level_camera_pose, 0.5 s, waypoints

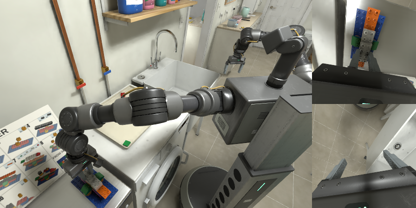R 608 591 1140, 0 100 0, -99 0 -15, 110. L -254 643 332, 0 100 -1, -57 0 -82, 25. Base. Camera 733, 2 63 77, 100 -3 0
R652648535500600500401500485110 L436661333500600499443500418025 B500500500

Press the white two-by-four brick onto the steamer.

L436665333500600499443499418000
